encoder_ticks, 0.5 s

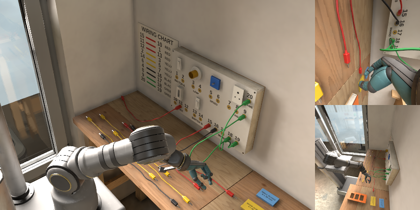R joints 56 57 52 124 39 -66 -108, 491 -147 60, 5 -72 -70, 100 7 0, 10, tips 13 24 104, 13 55 106, 6 37 62. Torso joints 574. Base. Camera -184 -690 993, 52 64 -57, 77 -63 0
2681,2693,2639,3455,2490,1302,818,10,13,24,104,13,55,106,6,37,62,574,0,0,2048

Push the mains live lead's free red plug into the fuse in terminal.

2587,2763,2626,3256,2553,1333,730,10,13,23,104,13,55,106,6,36,62,573,0,0,2048
